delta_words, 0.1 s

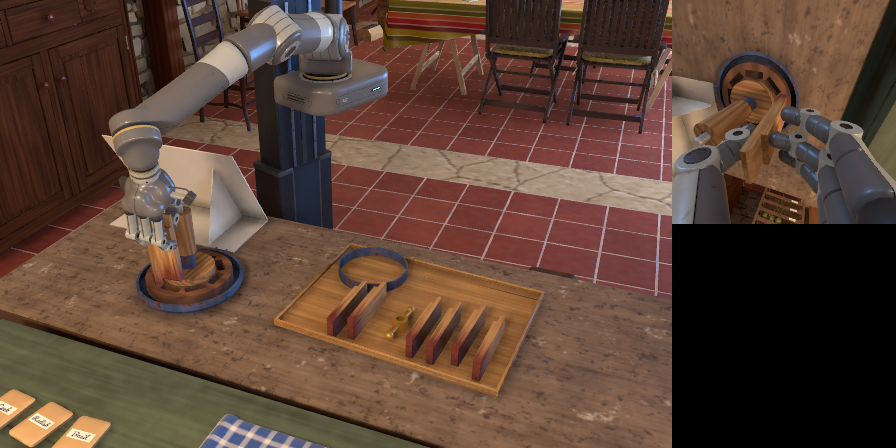R -398 740 1287, -3 97 25, -33 23 -91, 13, tips 0 -45 177, 30 4 174, 0 -9 165, -30 4 174. Base. Camera 957, -1 49 87, 100 2 0

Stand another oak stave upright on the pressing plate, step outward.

R left 18 down 17 away 4 tipnear 2 cw 3 tipleft 1 close 13t500504500i500501501m500496497r500500501 B500500500
